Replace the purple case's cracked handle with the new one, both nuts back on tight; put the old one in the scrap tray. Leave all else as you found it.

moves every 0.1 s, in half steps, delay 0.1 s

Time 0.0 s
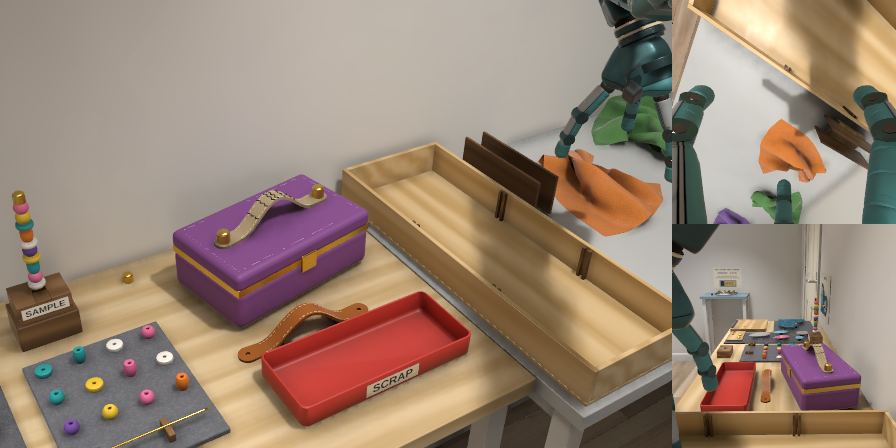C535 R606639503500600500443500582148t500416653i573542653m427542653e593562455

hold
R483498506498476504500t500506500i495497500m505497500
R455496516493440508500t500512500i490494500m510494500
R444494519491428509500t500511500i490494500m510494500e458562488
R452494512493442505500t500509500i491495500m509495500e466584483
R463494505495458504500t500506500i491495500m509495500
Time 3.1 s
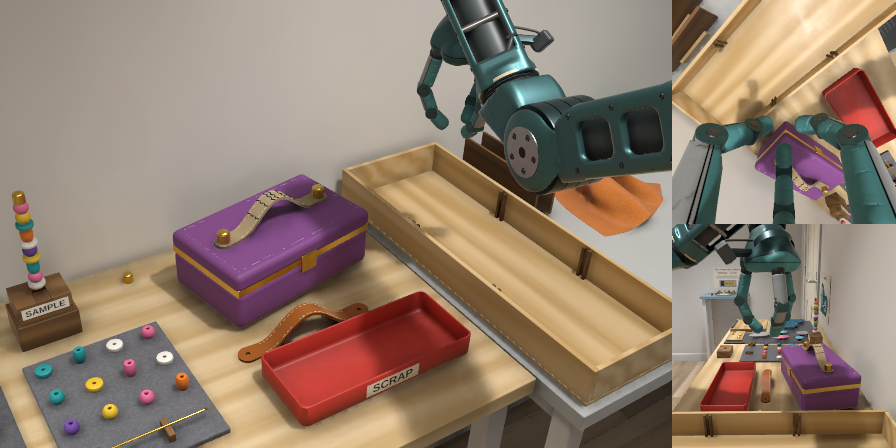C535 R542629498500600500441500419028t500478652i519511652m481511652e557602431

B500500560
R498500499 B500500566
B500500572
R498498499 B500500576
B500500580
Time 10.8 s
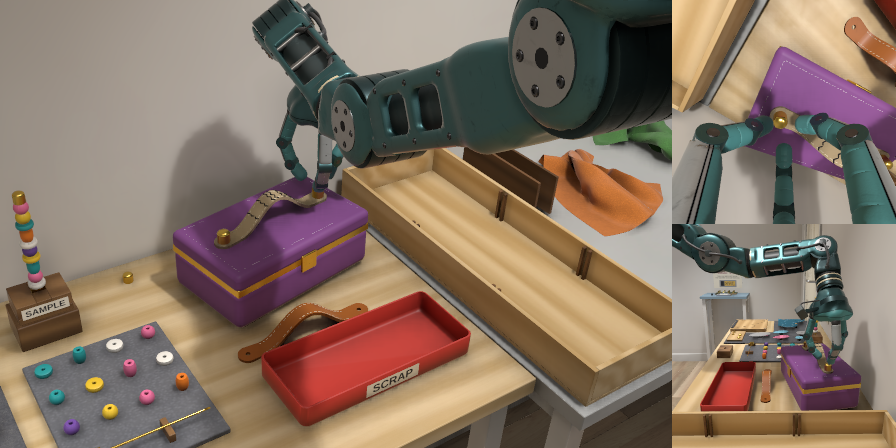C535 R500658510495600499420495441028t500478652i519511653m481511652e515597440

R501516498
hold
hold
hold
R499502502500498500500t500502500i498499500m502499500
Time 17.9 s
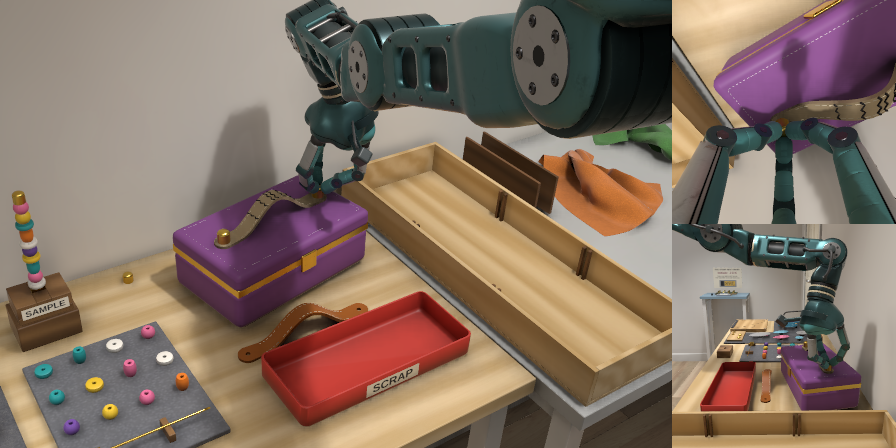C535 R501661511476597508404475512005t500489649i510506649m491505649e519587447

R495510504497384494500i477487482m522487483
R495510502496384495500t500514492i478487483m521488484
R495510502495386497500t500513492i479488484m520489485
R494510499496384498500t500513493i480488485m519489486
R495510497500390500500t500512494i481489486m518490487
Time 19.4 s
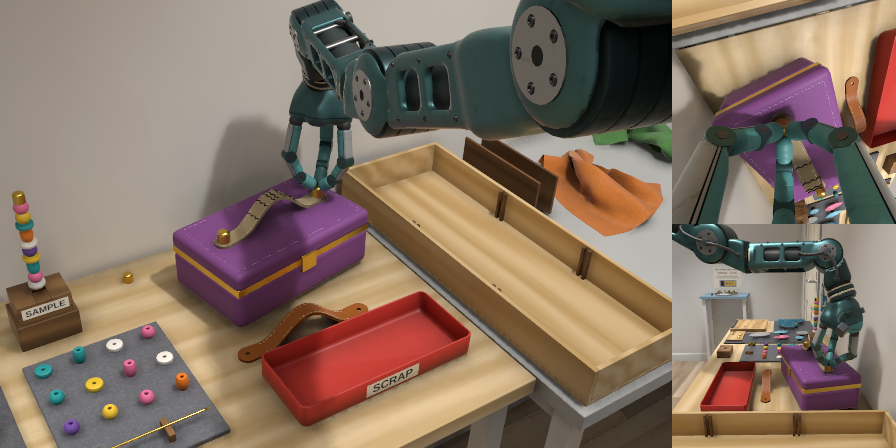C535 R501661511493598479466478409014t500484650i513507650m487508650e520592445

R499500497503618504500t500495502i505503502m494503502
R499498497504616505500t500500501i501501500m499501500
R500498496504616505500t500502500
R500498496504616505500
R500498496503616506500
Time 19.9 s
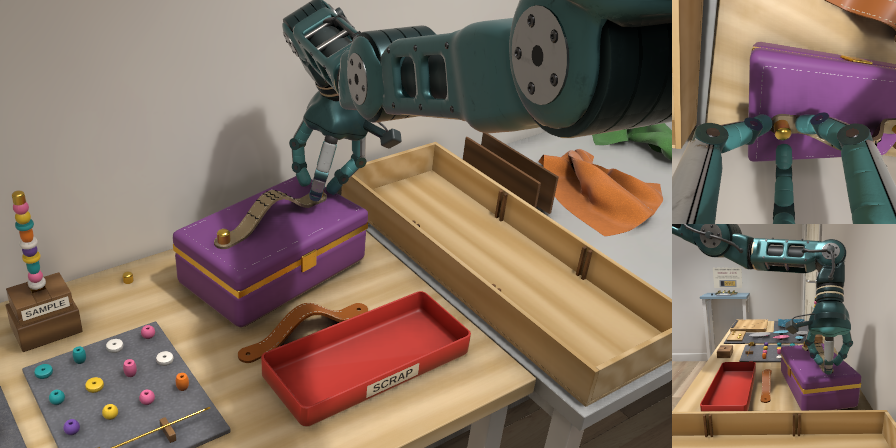C535 R501661511477597497407477473029t500477653i520511652m480512652e519589446

R500498496502616508500
R500498496501616510500
R499498497500616509500
R499500497500616509500
R499498497499616511500
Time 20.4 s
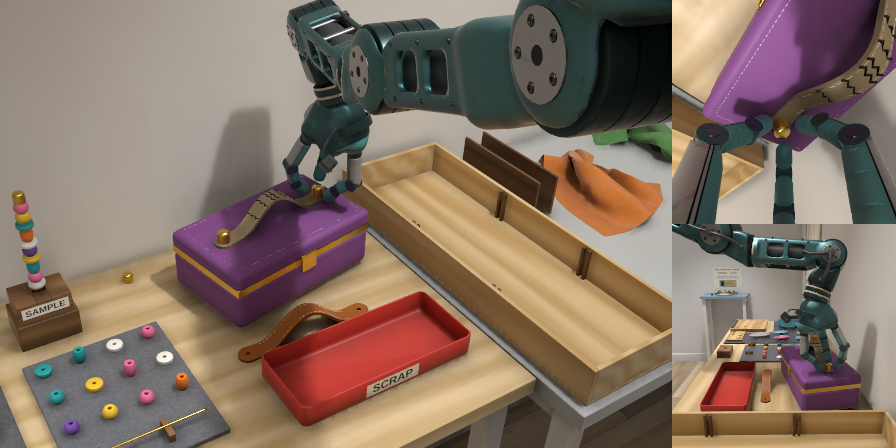C535 R500661511483595525438470572029t500477653i520511652m480511652e519586448

R499500497497616510500
R498498499495616509500
R497496501495616509500
R497498501493616508500
R498500504493616508500
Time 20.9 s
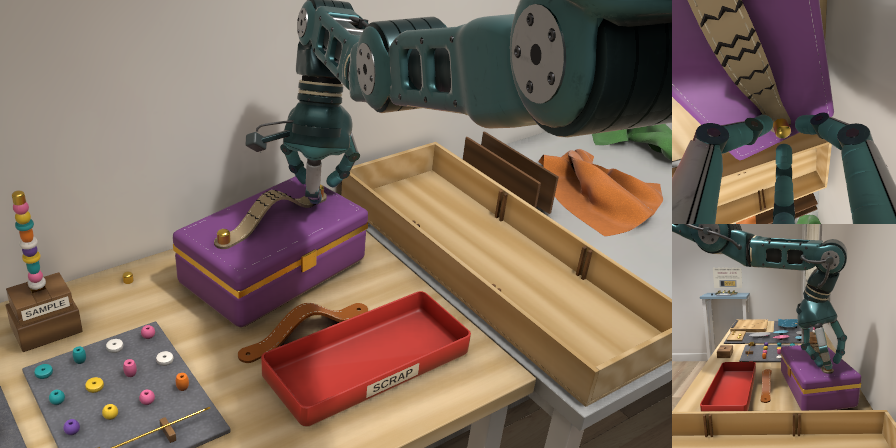C535 R500660510506596529533471590029t500477653i520511652m480511652e522588448

R498502504494616506500
R498506504493612505500
R499504502495576504500
hold
R501502498500504500500
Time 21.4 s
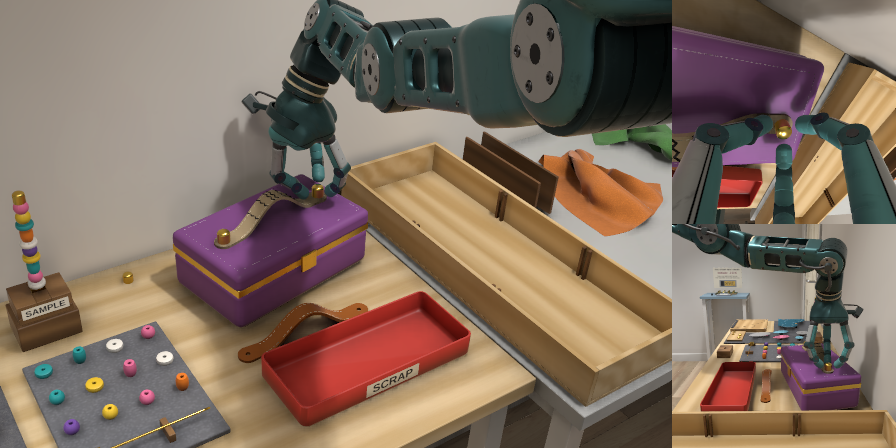C535 R500661511519597512590477537029t500477653i520511652m480511652e522588448

hold
hold
R500504500500498500500t500503499i499499500m501499500
R500506500500496500500t500506499i496498500m504498500
R500504500500494500500t500505500
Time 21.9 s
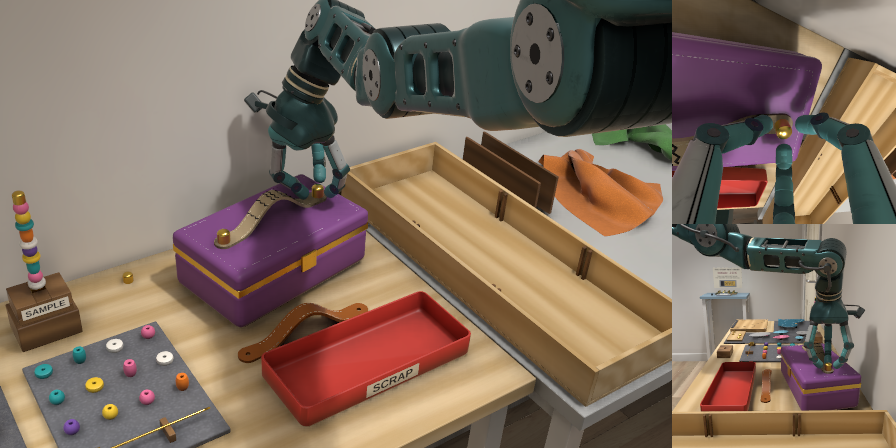C535 R500662511520597512591477536027t500479652i519511652m481511652e523588448

Rt500504500i496498500m504498500
R500500500500494500500i496498500m504498500
R501500498501484498500t500507497i491495496m509495496
R503500499504446497500t500516492i481489488m520489488
R504500497506410497500t500514492i483490489m517490489
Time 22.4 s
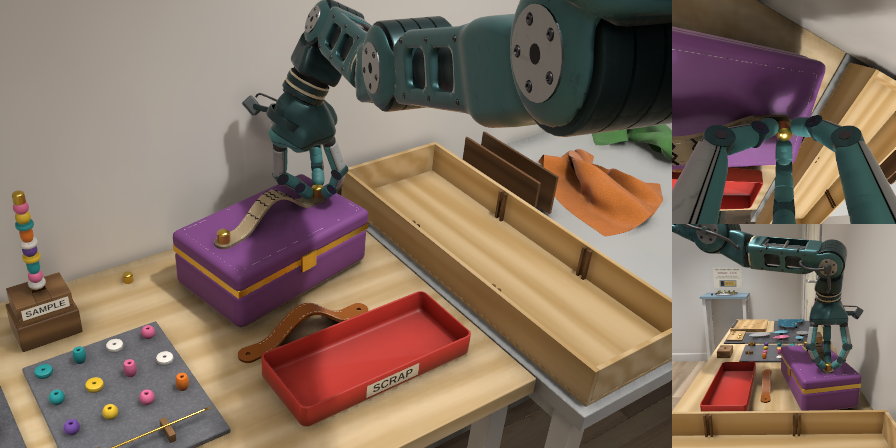C535 R500662511519597514588477542015t500485652i514508652m486508652e522587448

R504500497507390495500t500514493i483490489
R504500497507384495500t500515492i482489488m517490489
R503498499507384492500t500516491i480488487m518489488
R503498499505386491500
R504498502503384490500
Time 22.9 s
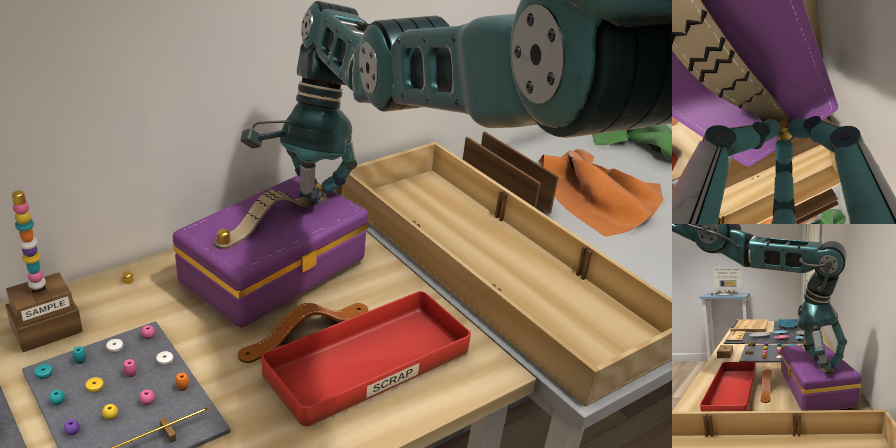C535 R500662510499595531510470595011t500486651i512507651m488507651e521587448

R504498502503384490500
R503498504504384489500t500516491i480488486m519489487
R501500503501386489500i480488486
R500500504501384489500
R500500504499384490500t500517491
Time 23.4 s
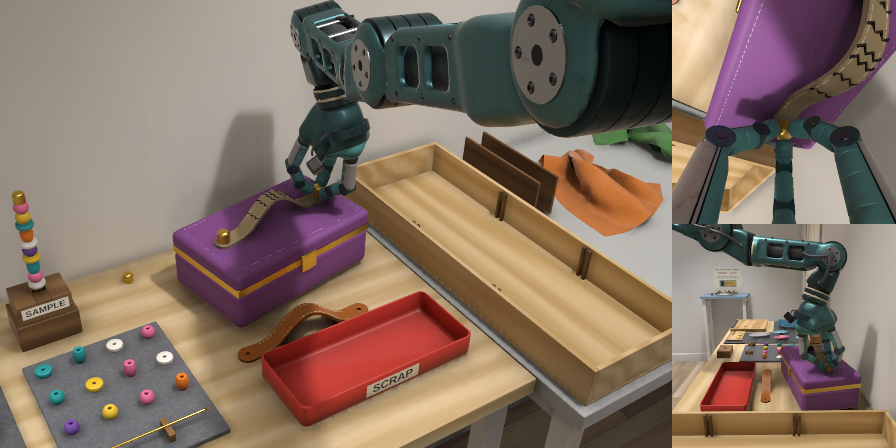C535 R501662511479596520422471556011t500486651i512507651m488507651e519586448

R498500504499386490500
R498500504498384492500
R498502504497384494500
R496502503497384494500
R496502503497384496500i481488487m518489488
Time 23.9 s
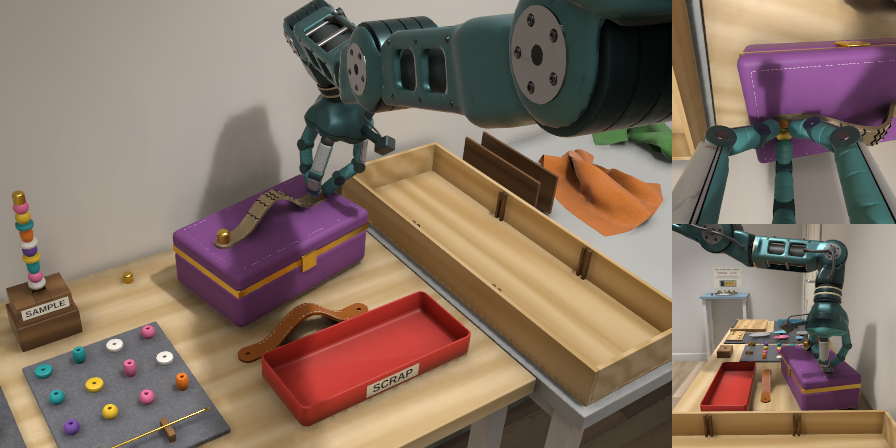C535 R501662511478597493410477462011t500486651i512507651m488507650e519587447

R495502502496386498500
R496502500498384499500t500516491i482488488m517490489
R496502500500392500500
R498502499502430501500i483489488
R498502499502472501500i483489488m516490489
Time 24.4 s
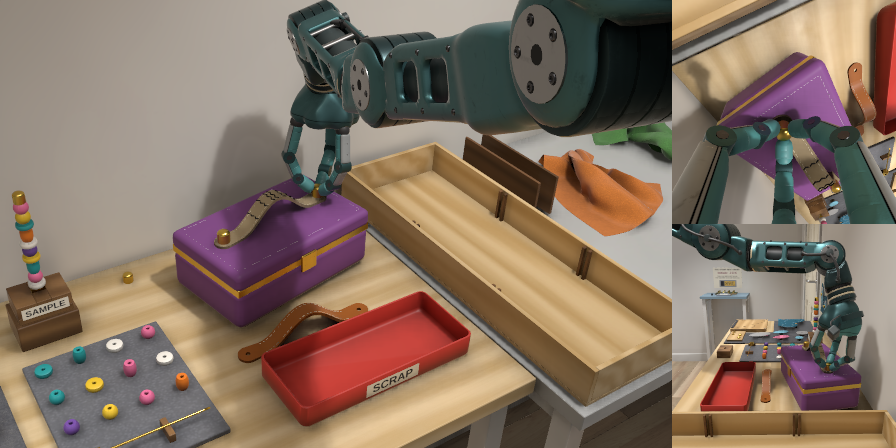C535 R500662511496597478481477404011t500486651i512507651m488507650e520592445

Ri483489488m516490489
Ri483488488m516490489
Ri482488488m516490490
Ri482488487m517489489
R501500498500502500500t500509495i490494494m509494495
R501498498500506500500t500501500i499500500m501500500
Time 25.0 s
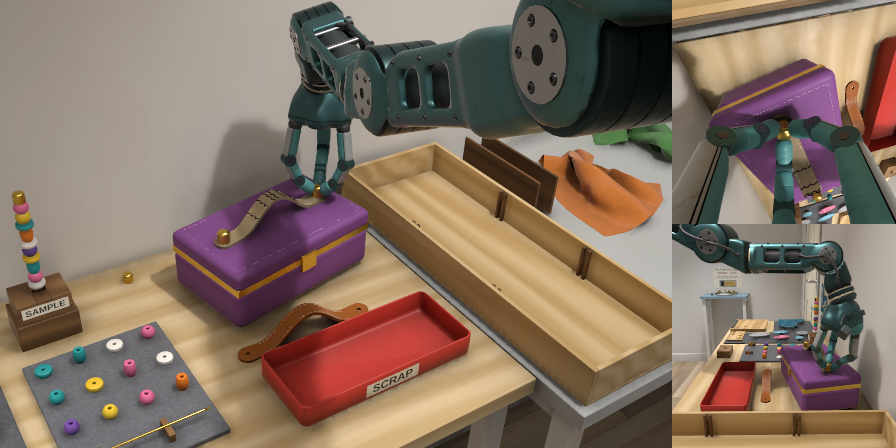C535 R500662511497598478486478403011t500486651i512507651m489507650e520593445

R501498498500530500500t500499500i501500500m499500500
R502498496499572502500t500499500i501501500m499501500
R503498495499604502500t500499499i502501499m499501499
R502498496502616501500t500499499i502501500m498501500
R501498498505616503500t500498499i502501500m498501500
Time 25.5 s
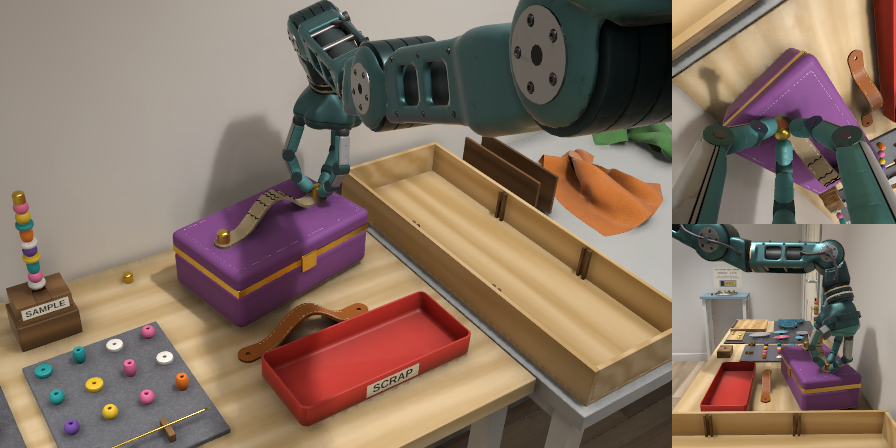C535 R501661511485597483438477425017t500483652i514508650m486508651e519589446

R502500496505616503500
R500500496504616505500t500499500
R500498496503616506500t500498501i502501501m498501501
R500498496502616508500t500498501i503502501m497502501
R500496496502616508500t500498501i503502501
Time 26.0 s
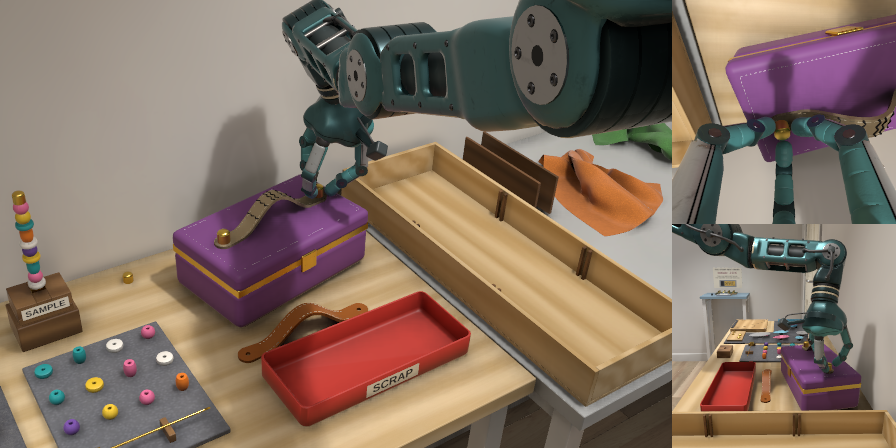C535 R500661511476597509404475514022t500480652i516509651m484509651e519588447

R499498497501616507500i502501501m498501501
R497500496500616509500t500499500
R498498499499616511500t500499500m499501501
R499500497497616510500
R500496500497616510500
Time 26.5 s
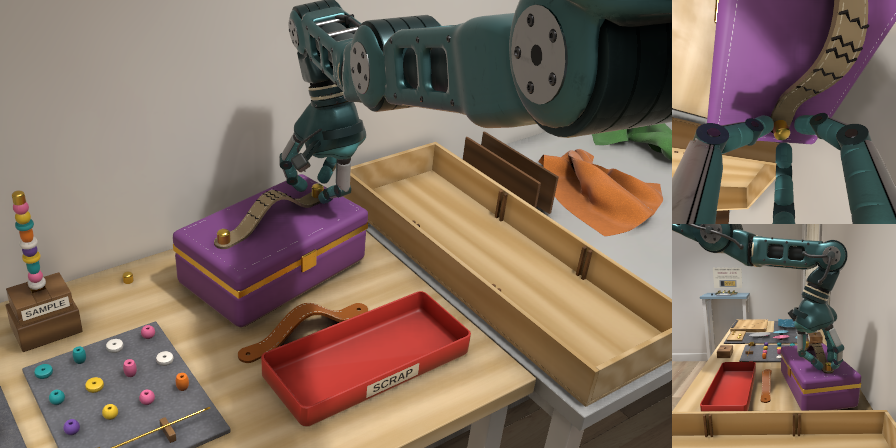C535 R500661510487595528456469584027t500478652i519511652m481511652e520587448

R497496501495616509500
R497498501495616509500
R496498503493616508500
R499502502493616508500
R500504504493616505500
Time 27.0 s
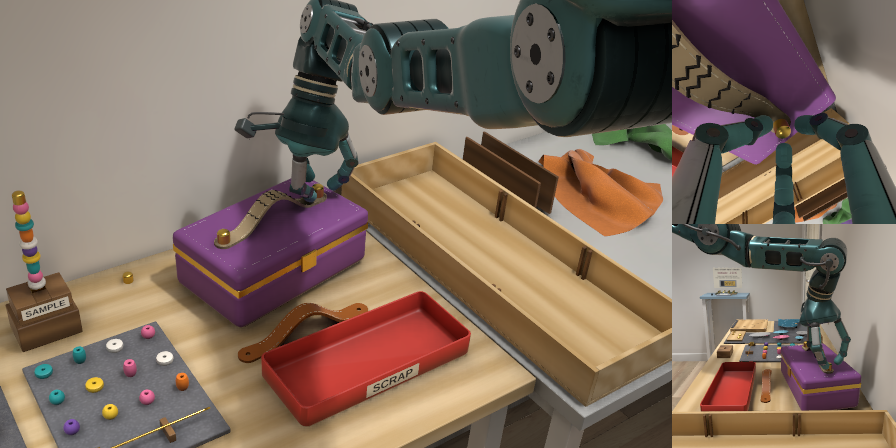C535 R500660511512596524561474575028t500478652i519511652m481511653e522588448

R499506502494592503500
R499502502496548503500
R500502500
hold
hold
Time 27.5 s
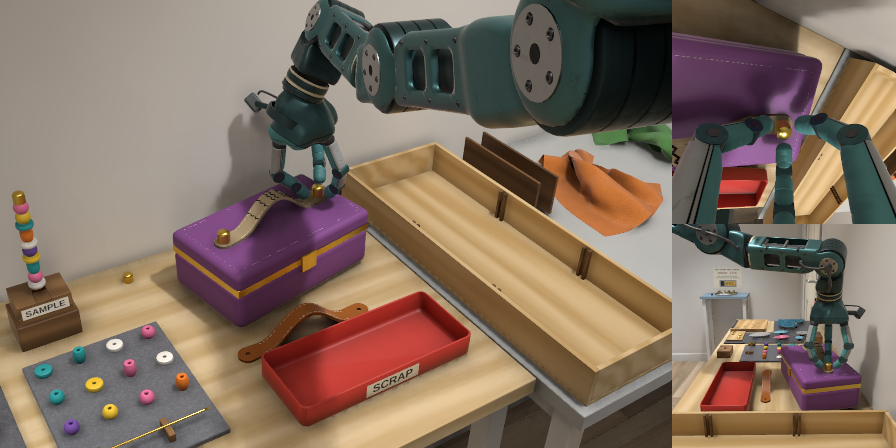C535 R500661511519597511591478535028t500478652i519511652m481511653e523588448

R500502500501498498500t500505500i496498500m505497500
R501504498501496498500
R500504500500494500500t500505500i496498500m505497500
Rt500503499i496497498m505497498
R500500500502494501500t500512495i485491492m516491491
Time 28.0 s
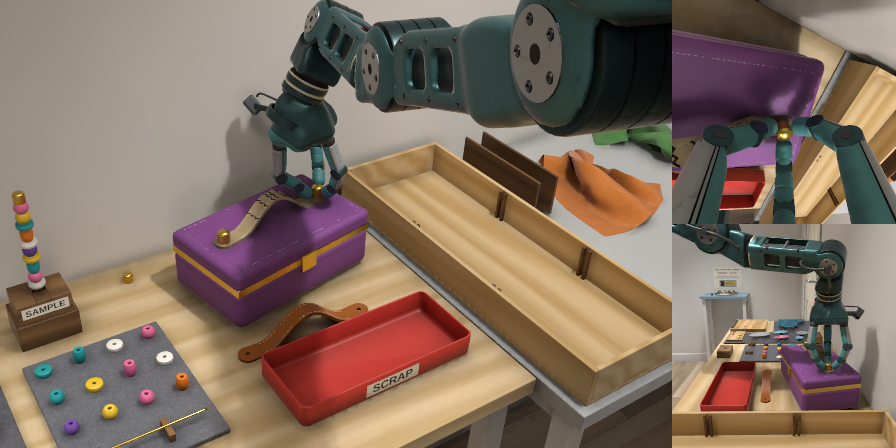C535 R500662511519597512590477538017t500484652i515508652m486508653e522586449

R500500500503484499500t500518490i477487485m523487484
R501500498504446497500i479488486
R502500496505410496500t500515492i481489488m520488487
R504500497507390495500
R504500497506386494500
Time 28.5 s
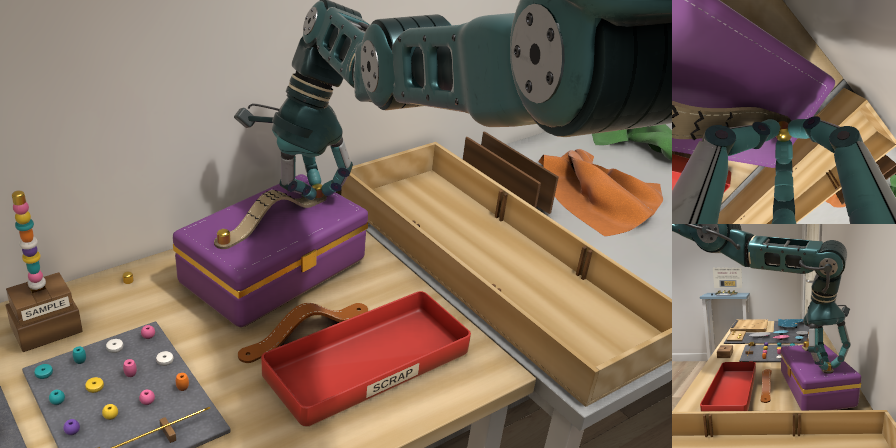C535 R500662511511596525556473578012t500486651i512507651m488507651e522587448

R504498497505384491500
R504498500505384491500
R504500500505384491500
R502500501503386490500
R502500501501386489500i482490489m518489488
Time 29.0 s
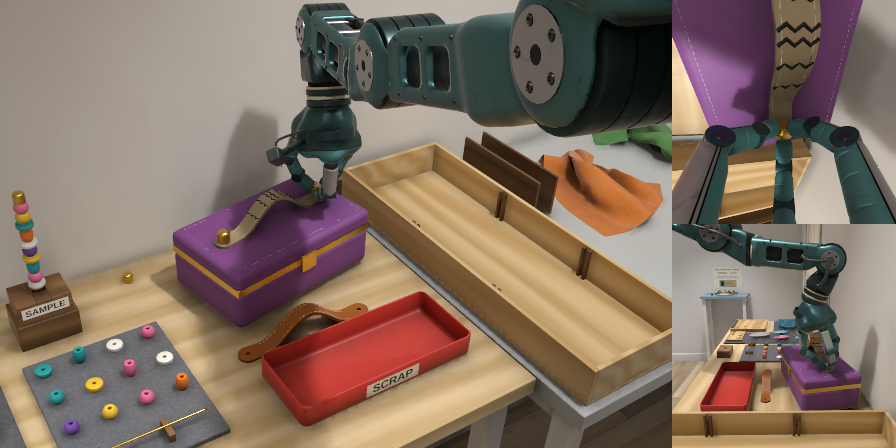C535 R500662510488595529461469586011t500486651i512507651m488507651e520586448

R501500503501386489500i483490489m518489488
R501500503500384491500
R500500504499386490500t500514493
R500502504499386490500
R498502504498384492500
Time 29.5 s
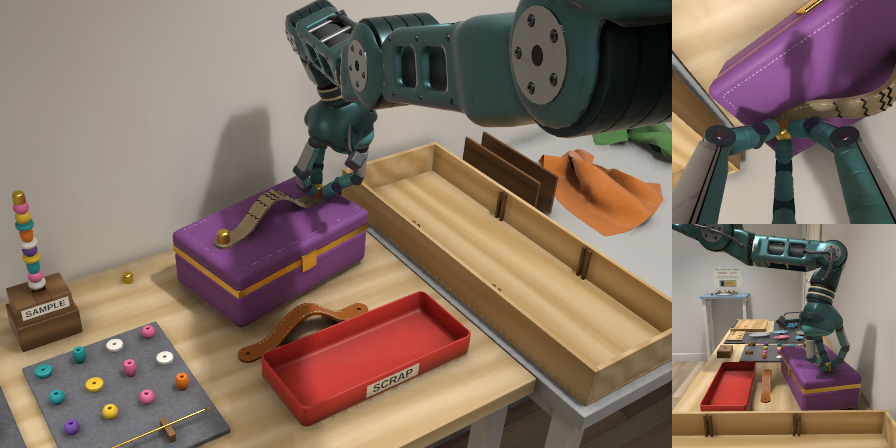C535 R501662511476597508404475511011t500486651i512507651m488507651e519586448

R498502504497384494500
R498502504497386494500i484491490m517489489
R496502503496386495500
R496502503496384498500t500513493i485491491m516489490
R496502503498384499500
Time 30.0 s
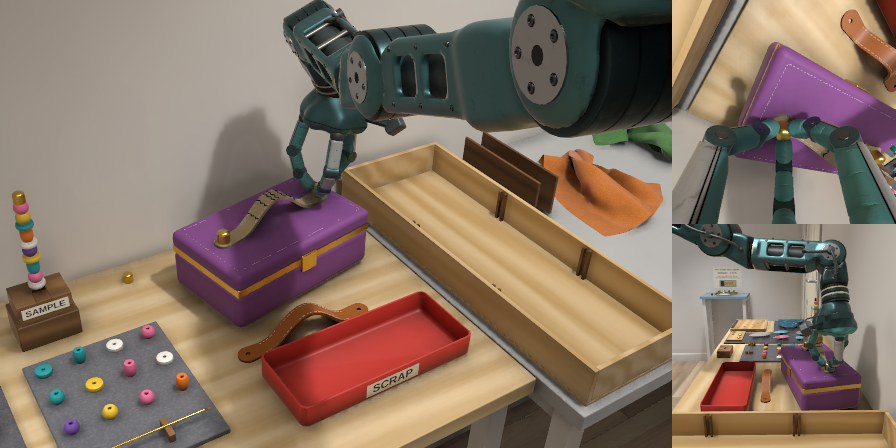C535 R500662511486597482440477423011t500486651i512507651m488507651e519589446

R496502500500392500500m516490490
R497502501500432500500m515490490
R500502500500472500500i486491491m515490490
Rm515490490
Rm515490490
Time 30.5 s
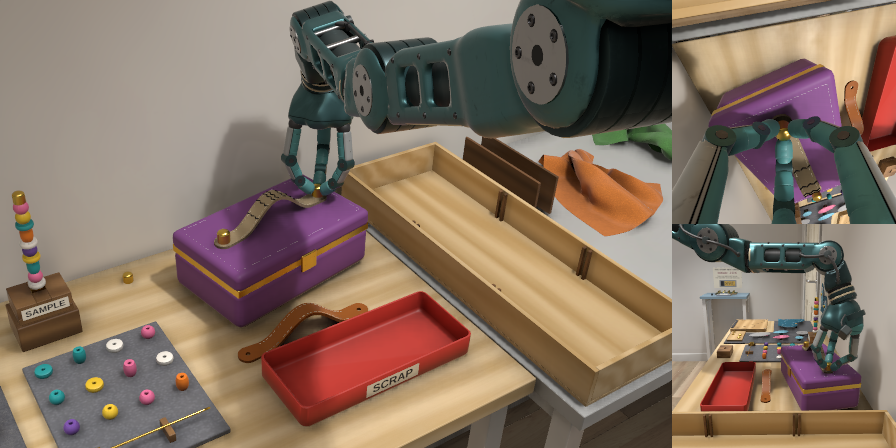C535 R500662511497597478486478403011t500486651i512507651m488507651e520592445

Rt500510495i489493494m512492493
R500500500500504500500t500503498i496498498m504497498
R501498498500514500500t500499500i501500500m499500500
R501498498500552500500t500499500
R502498496500590500500t500499500i502501500m499501500
R502498496502612501500t500498500i502501500m498501500
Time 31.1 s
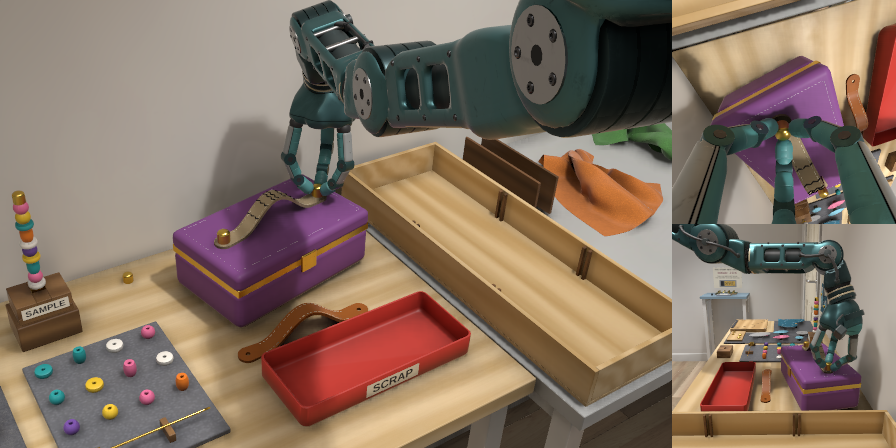C535 R500661511491597479463477410015t500483652i513508651m486508652e520591445

R502500496504616502500t500497500i503502500m497502500
R502500496505616503500
R500498496504616505500t500498500m497502500
R500498496503616506500t500498500i502501501
R500498496503616506500i502501501
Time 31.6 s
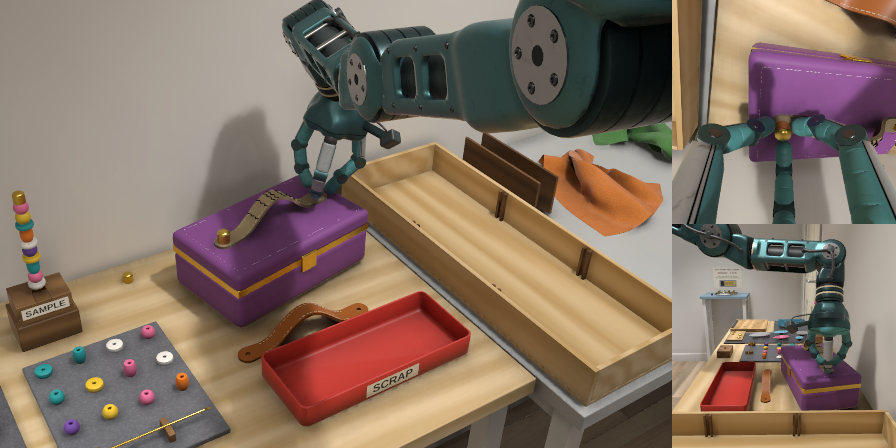C535 R500661511476597500404477484023t500480652i516509651m483510652e519588447

R500498496502616508500i502501501m498501501
R499498497502616508500i502501501
R499498497500616509500t500499501
R499498497500616509500
R498498499499616511500
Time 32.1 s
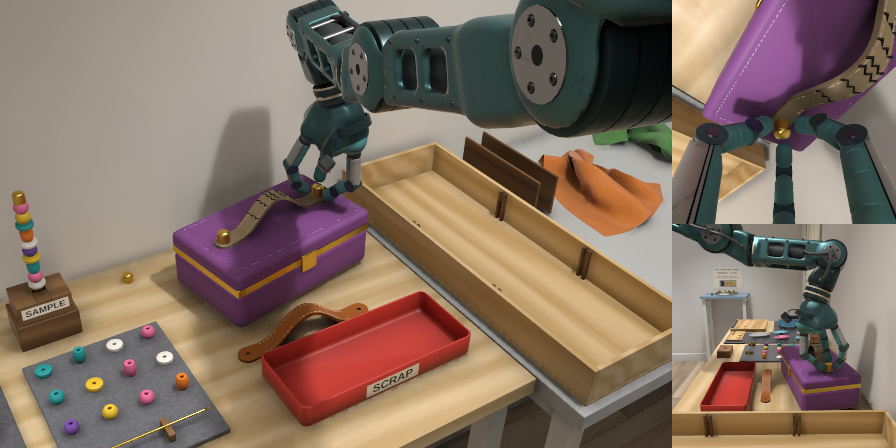C535 R500661510483595525439470574027t500478652i519511653m481511653e520587448

R498500499497616510500
R498498499495616509500
R497496501495616509500
R499498502495616509500
R498500504493616508500
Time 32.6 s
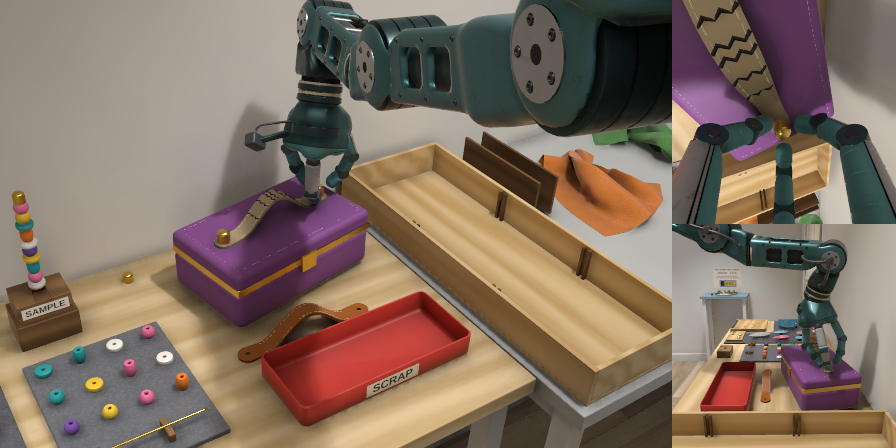C535 R500660511506596529534471589028t500478653i519511653m481511653e522588448

R498504504493618505500
R498504504493610505500
R500504500495570504500
R500502500
hold
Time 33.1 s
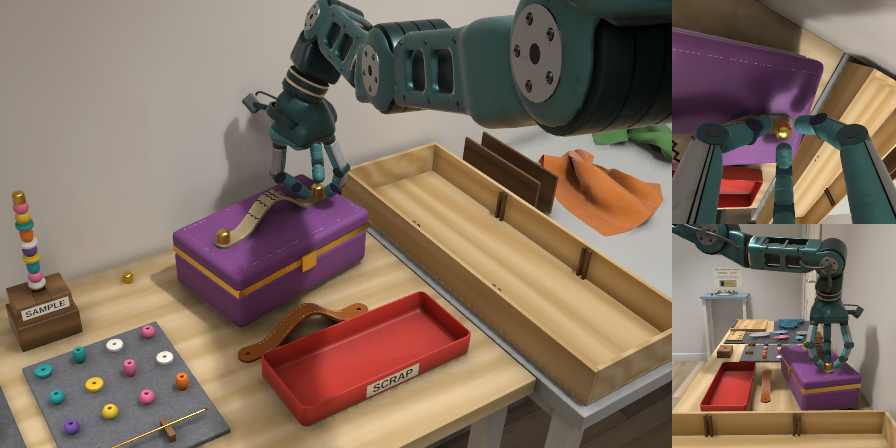C535 R500661511520597512590477537028t500478653i519511653m481511653e523588448

hold
R500502500t500504500i497498500m503498500
R500504500501496498500t500506500i495497500m505497500
R500504500501494498500t500506500
R500502500500494500500t500504498i495497498m505497498
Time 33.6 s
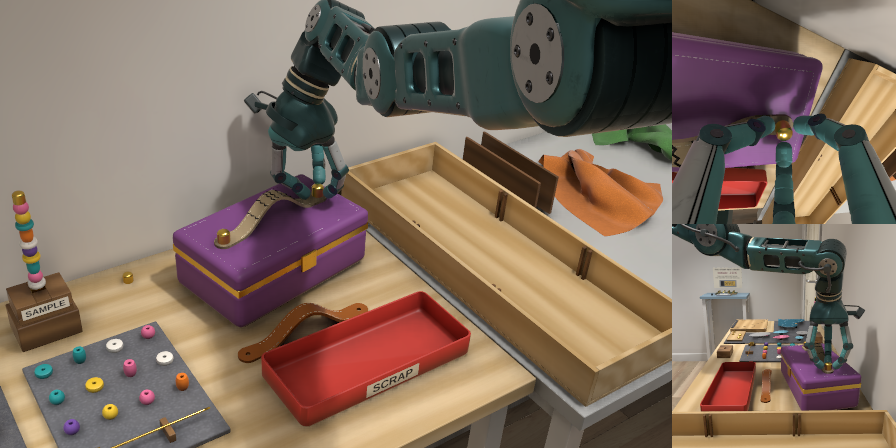C535 R500662511520597512590477536022t500481653i517510653m483510653e523588448

R502502501500494500500t500512495i485491492m515491492
R503500499500484500500t500513493i483490490m517490490
R501500498504448497500t500510495i486492492m513493493
R502500496506410497500t500510495
R504500497507390495500t500508496i489494494m510494494
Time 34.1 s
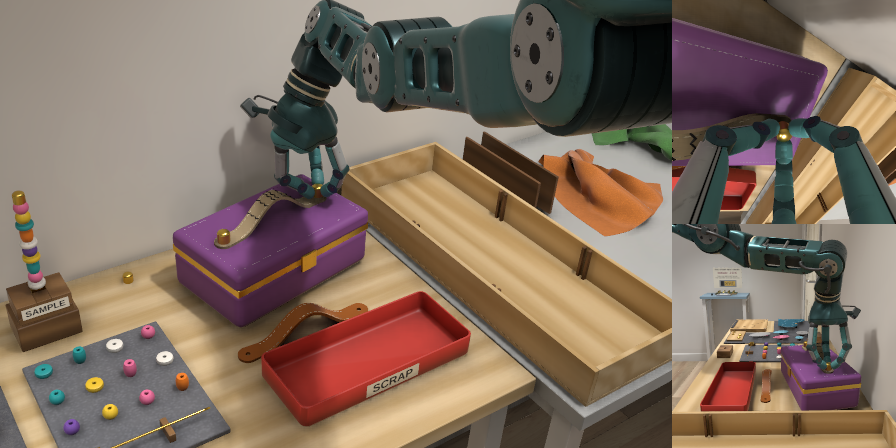C535 R500662511517597519577475559012t500486651i513507652m487507651e522587448

R504500497506386494500t500509496i488493494m512493494
R504500497505384491500t500511495i487492492m513492493
R504498500505384491500i486491492m514492492
R504500500503384490500
R504500502503386490500t500510495i487492492m513492492
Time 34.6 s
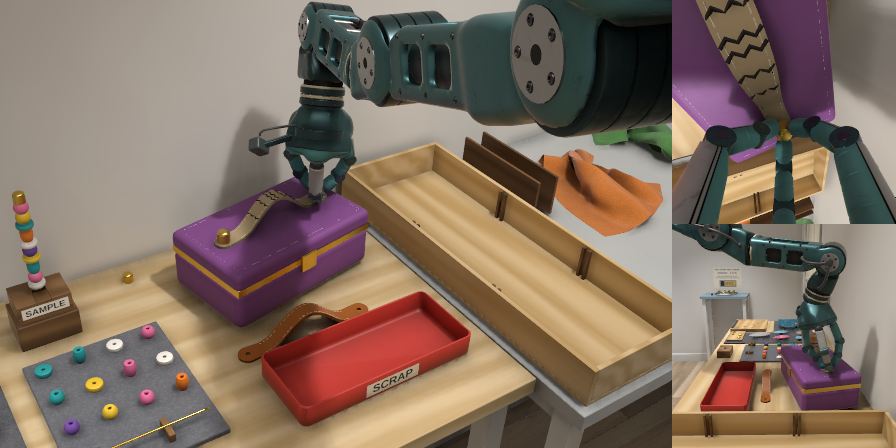C535 R500662510497595531499469595012t500486651i513507652m488507652e521586448

R502500501503384490500i487492493m512493493
R501500503501384489500t500509496i488492493m511493493
R501500503501384489500
R500500504499384490500m511493494
R500502504498386492500
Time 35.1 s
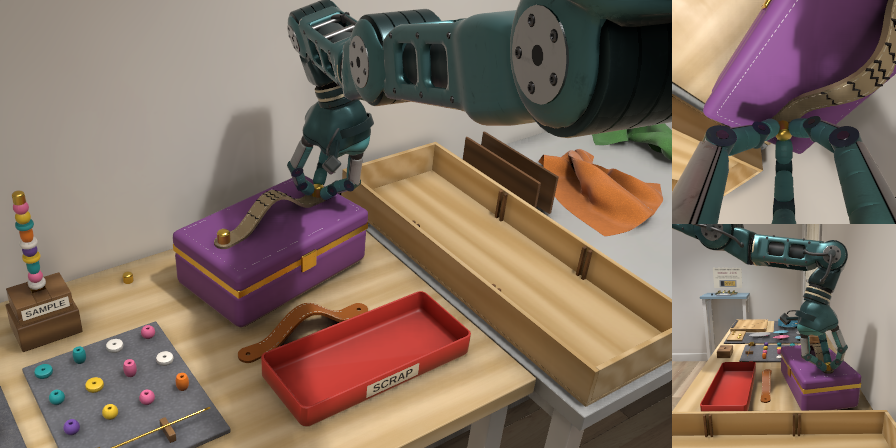C535 R501662511478596518417472547012t500486652i513507652m488507651e519586448

R498500504498386492500i489493494m510494495
R498502504497386494500i489493494
R498502504497384494500t500509496i490493494
R496502503496384495500t500508496m509494495
R496502503497384496500i490493495m509494495
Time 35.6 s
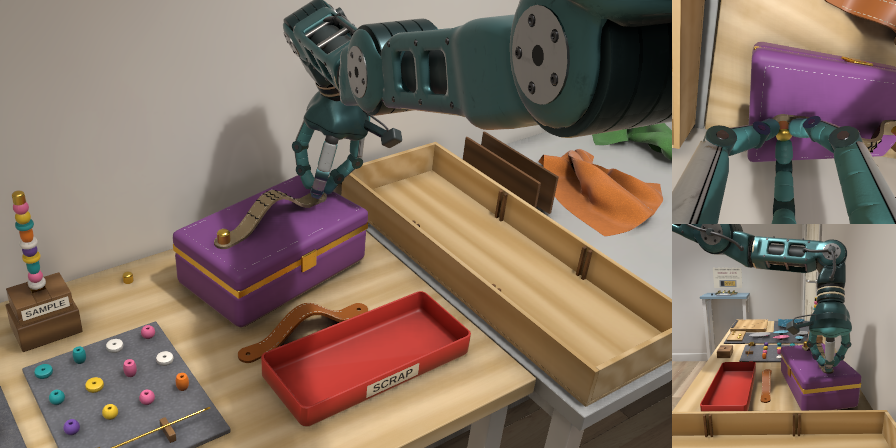C535 R501662511479597491415477453013t500486652i513507652m487507652e519588447

R496502503498386499500i491494495m509494495
R496502500500392500500i491494495m509494495
R497502501500432500500i491493494m509494495
R500502500500474500500i491493494m509494495
R500502500500496500500t500509496i490493494m509494495
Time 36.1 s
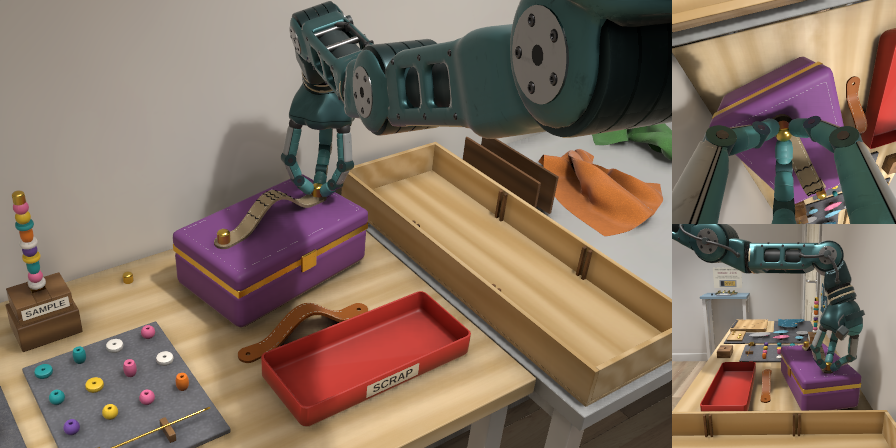C535 R500662511497597478486477404013t500486652i513507652m488507651e520592445

Rt500507497i493494496m506495497
Rt500506498i494495497m506496497
R501498498500504500500t500502499i498498499m502499499
R501498498500514500500t500499500i500500499m499500500
R501498498500552500500i501501500
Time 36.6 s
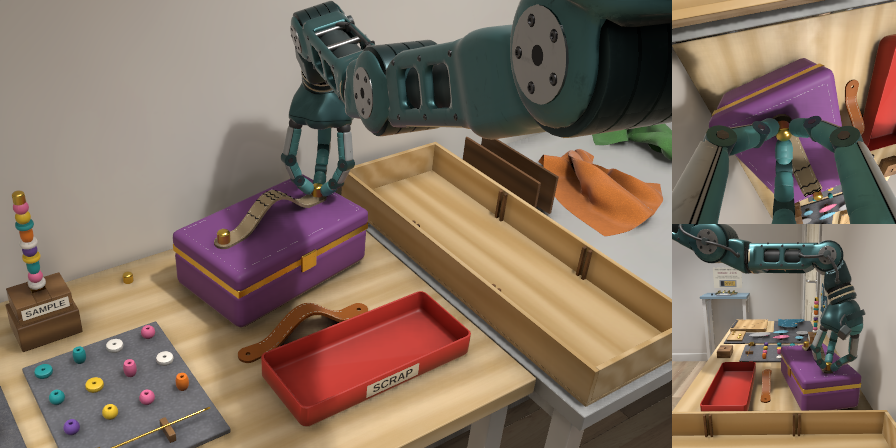C535 R500661511496597478484478404014t500485652i513508652m487508652e520592445

R502498496500590500500t500499500i502501500m499501500
R504498497502610501500t500498499i502501500m498501500
R502498496504616502500t500496499i503502500m496502500
R502498496505616503500
R500500496504616505500i502501500
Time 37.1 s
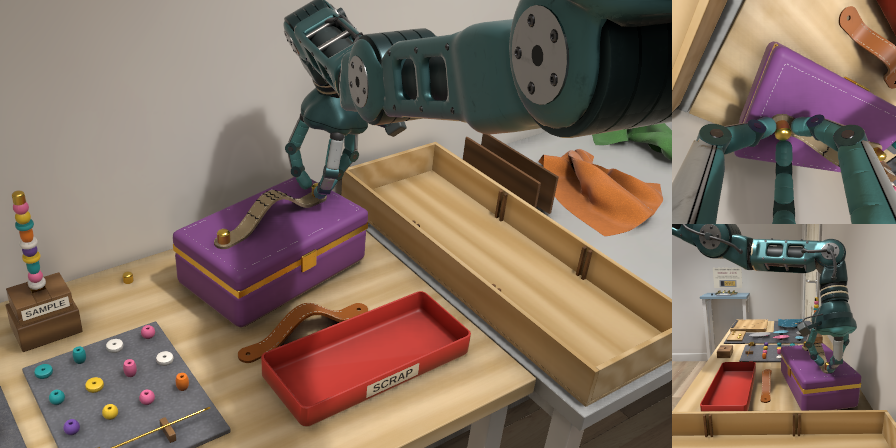C535 R500661511479597492413478455023t500480652i517510652m483510652e519590446

R500500496503616506500t500498501i502501501m498501501
R500498496503616506500
R502498496502614508500
R500498496502616508500i501501500
R499498497500614509500
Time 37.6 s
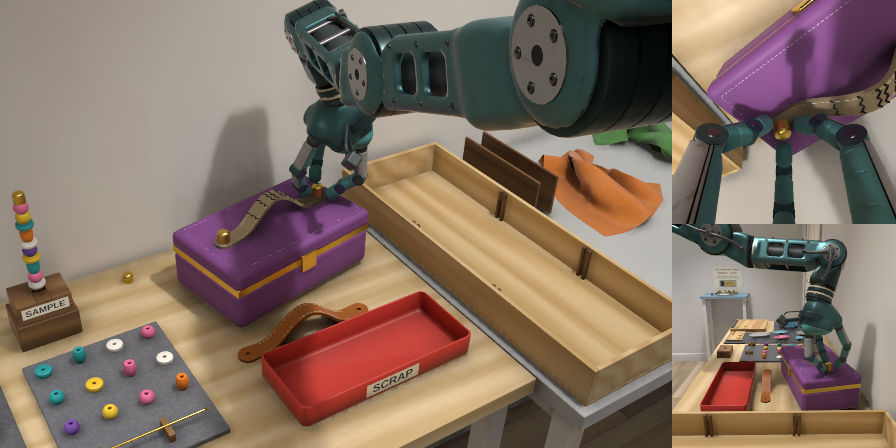C535 R500661511477596517413472541027t500478653i518511652m481511653e519588447

R497498496499614511500
R498498499499614511500
R498500499497616510500
R497500501495616509500
R498500499493608508500
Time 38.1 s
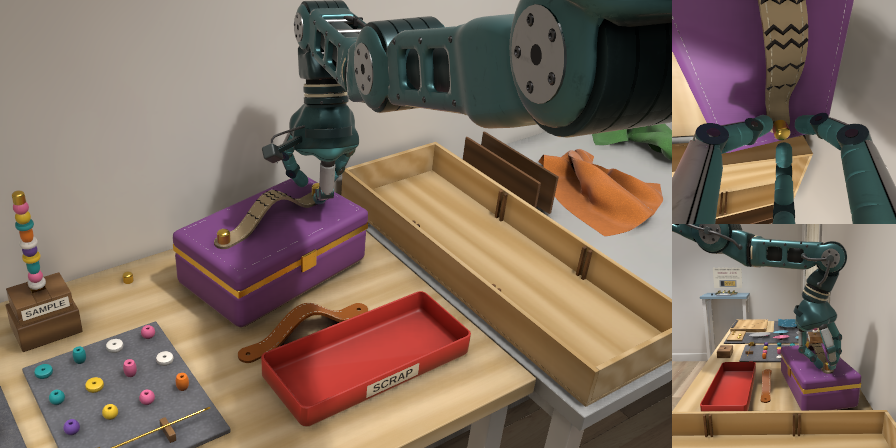C535 R500661510498595531503470595027t500478653i519511652m481511653e521586448

R500500500497568505500
R500500500498528504500
hold
hold
R502504501501496498500t500503500i498499500m503498500
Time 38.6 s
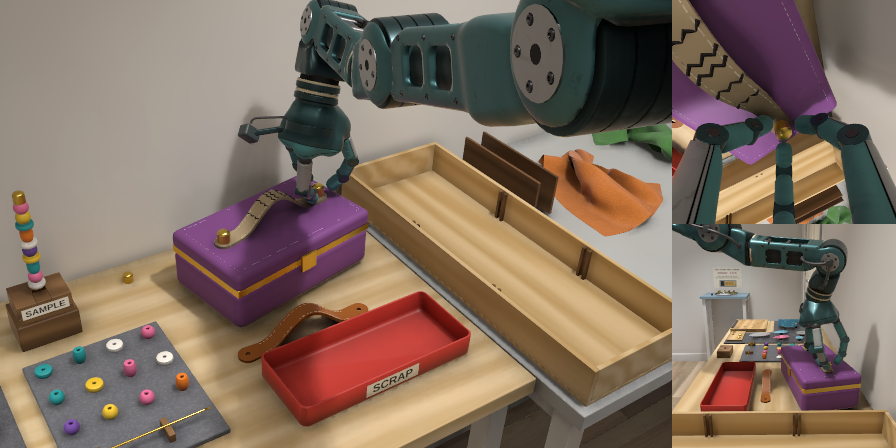C535 R500661510505596528533472590027t500478653i519511652m481511653e522586448

R502506501501494498500t500505500i496498500m505497500
R500504500500494500500t500505500
R500504500500494500500t500504500i496498500
R500502500500494500500t500503499i496498498m505497498
R500502500503486499500t500509495i487493493m514492492
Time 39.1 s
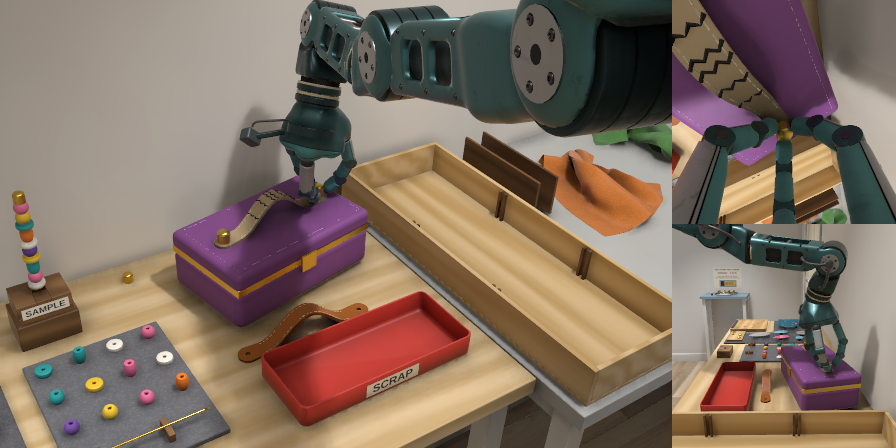C535 R500662510504596528529472592016t500484652i514508652m486508653e521585449

R502502501505450496500t500515491i480489487m522487485
R503500499504412493500t500512494i485492492m517490490
R503498499503392490500t500514493i483490490m519489488
R502500501503388490500t500517491i479488486m523487484
R502500501501388489500
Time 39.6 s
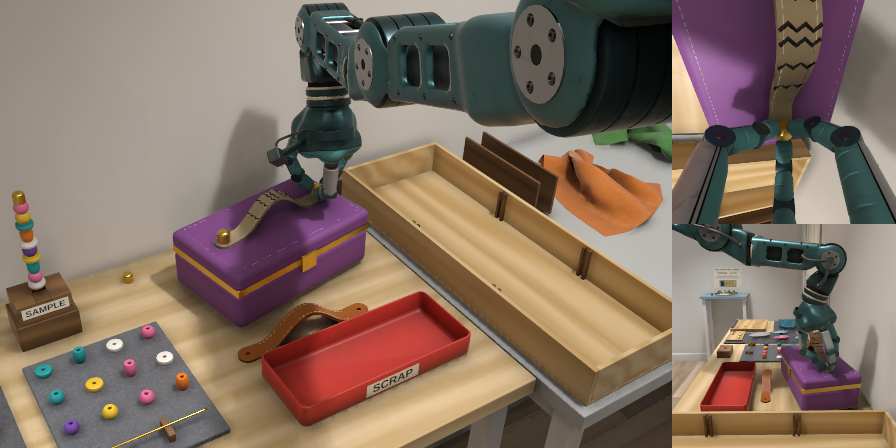C535 R500662511488595529460469586012t500486651i512507651m488507652e520586448

R502500501500388491500t500516491i481489487m522487485
R501500503499388490500m521487485
R501500503499388490500
R500500504499388490500t500515492i482489489m521488486
R500502504498386492500
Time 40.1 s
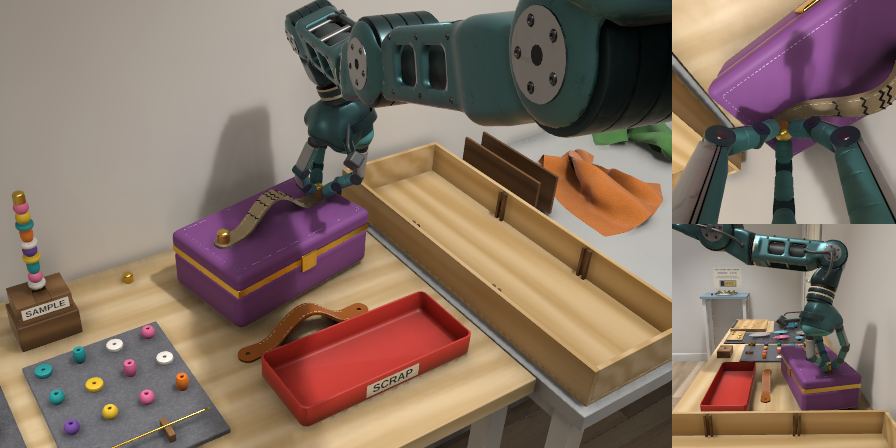C535 R501662511476596511406474521011t500486651i512507650m488507651e519586448

R498502504497388494500
R498502504497396494500
R499502502497434496500
R500502500501472498500
hold
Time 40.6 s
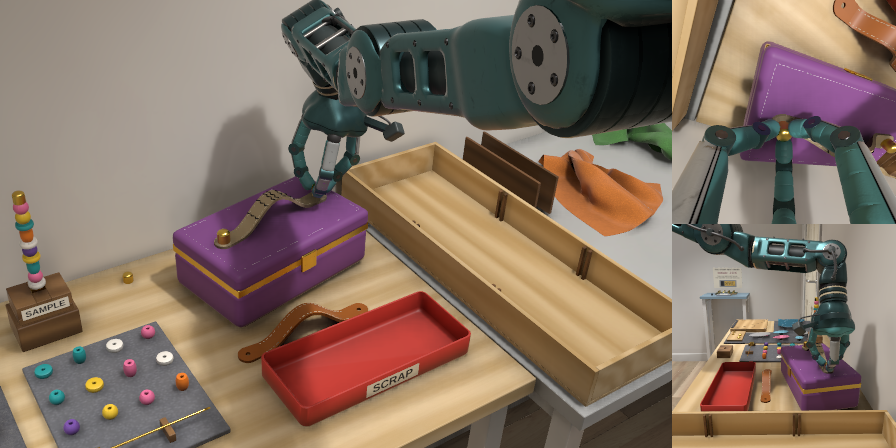C535 R500662511481598490418478447011t500486651i512507651m488507651e519589446

R500502500500500500500i483489489m520488487
hold
hold
hold
R500498500t500511494i487492492m515491490
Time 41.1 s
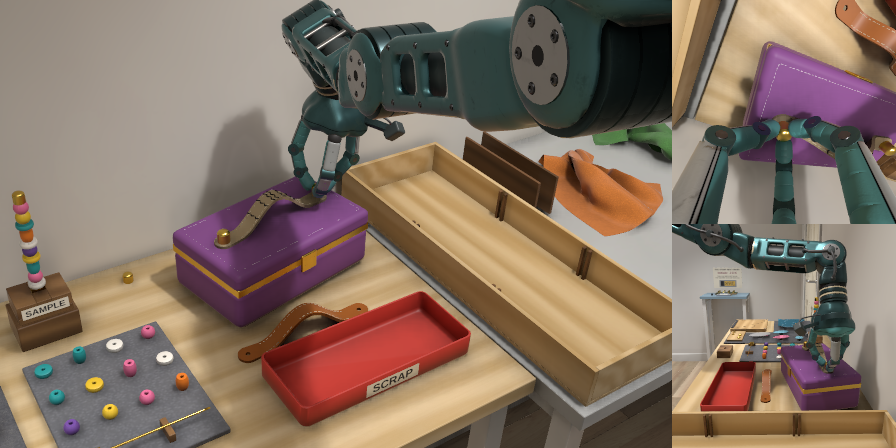C535 R500662511481598490419478446011t500486651i512507651m488507651e518588446

Rt500504498i495497497m505497497
R500498500502502496500t500499500i501500500m499500500
R500498500503502495500t500499500
R498498499506500489500t500498500i501501500m499501500
R498498499509500484500t500498500i502501500m499501500
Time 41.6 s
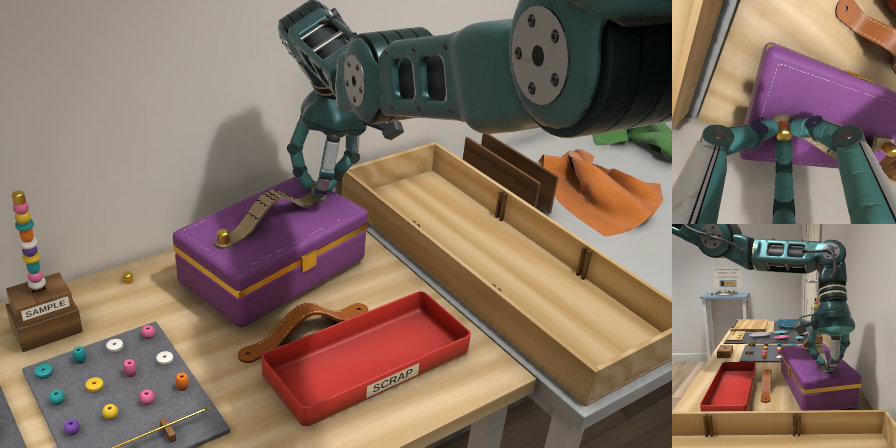C535 R501661511485598492417483446016t500484651i514508651m486508652e517590445

R496500498510500482500t500497500i503502500m498501500
R495502497510500482500t500498500i502501500
R496502498509500484500t500498500m497502500
R498500499507500488500t500498501i502501501m497502500
R501500498504500493500t500498501
